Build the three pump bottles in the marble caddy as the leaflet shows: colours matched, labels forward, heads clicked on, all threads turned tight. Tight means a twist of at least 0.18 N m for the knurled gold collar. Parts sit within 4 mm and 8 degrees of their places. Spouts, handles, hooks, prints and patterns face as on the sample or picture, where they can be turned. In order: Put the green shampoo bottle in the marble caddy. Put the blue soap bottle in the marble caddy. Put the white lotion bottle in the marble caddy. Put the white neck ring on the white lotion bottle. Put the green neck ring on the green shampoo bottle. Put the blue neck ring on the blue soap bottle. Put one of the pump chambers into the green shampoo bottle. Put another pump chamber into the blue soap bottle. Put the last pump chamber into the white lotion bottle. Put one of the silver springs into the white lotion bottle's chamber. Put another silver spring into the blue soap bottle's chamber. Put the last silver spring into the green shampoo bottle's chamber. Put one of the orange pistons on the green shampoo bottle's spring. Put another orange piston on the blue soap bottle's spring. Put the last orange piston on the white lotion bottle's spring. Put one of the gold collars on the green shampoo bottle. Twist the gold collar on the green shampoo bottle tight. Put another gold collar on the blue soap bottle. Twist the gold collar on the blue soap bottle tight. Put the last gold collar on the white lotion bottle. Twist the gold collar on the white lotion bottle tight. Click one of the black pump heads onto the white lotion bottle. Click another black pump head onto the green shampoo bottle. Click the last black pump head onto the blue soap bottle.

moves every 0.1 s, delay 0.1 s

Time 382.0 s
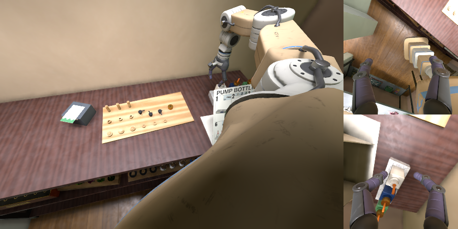C553 R565622403500600499452501588059t500462646i500538646e572537354 L385545231500600500567500574126t500575646i500426647e408477181 E452553

hold
hold
R494492497
R487488495500498500500
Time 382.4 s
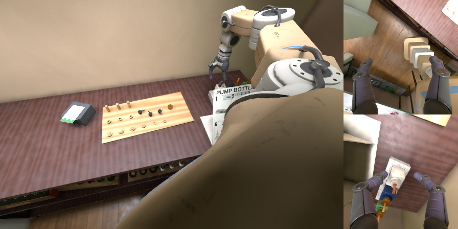C553 R565622403500600499452501588059t500462646i500538646e571537353 L385544231500600500567500574126t500575646i500426647e407477181 E452553

R475491490500492500500e501491501
R463497487500484500500e496490502
R454502485500471500500e489494505
R450506484500461500500e482498506
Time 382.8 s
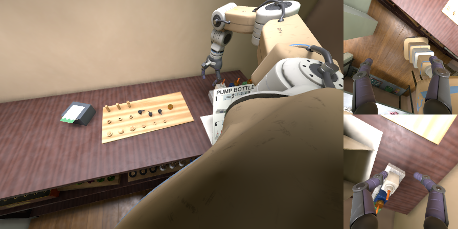C553 R552620400501600499437501577059t500462646i500538646e572534353 L385544231500600500567500574126t500575646i500426647e407477181 E452553

R449509484500456501500
R449510484500455501500
R449511484500455501500
R450514484500456501500
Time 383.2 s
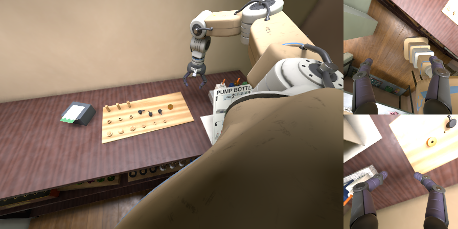C553 R530624394501600500402501522059t500462646i500538646e563533356 L385544231500600500567500574126t500575646i500426647e408477181 E452553

R452517485500456501500
R454521486500456501500
R460527487500459501500
R466531489500463501500
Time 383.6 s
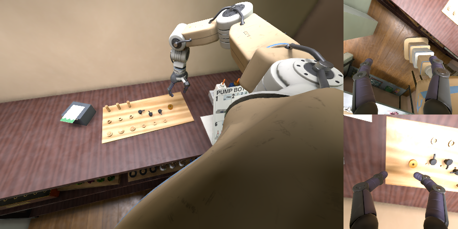C553 R509634388500600500410500456059t500462646i500538646e548536358 L386544231500600500567500574126t500575646i500426647e408477181 E452553

R478531492500474501500
R488528495500484501500
R496520497
R499513498501498500500
